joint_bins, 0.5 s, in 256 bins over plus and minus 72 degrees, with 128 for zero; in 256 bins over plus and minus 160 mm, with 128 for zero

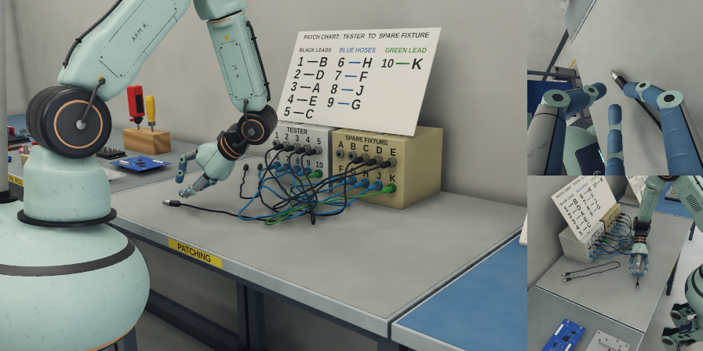R joints 10 31 126 53 61 14, 297 116 54, -25 74 -62, 20 -59 -78, 25, tips 0 -21 147, 18 10 147, -18 10 147. Torso joints 272. Base. Camera -468 -923 415, 68 69 -26, 70 -71 -4

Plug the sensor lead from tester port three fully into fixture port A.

121 137 130 138 121 119 44 128 128 128 128 128 128 128 128 128 128 128 128 128
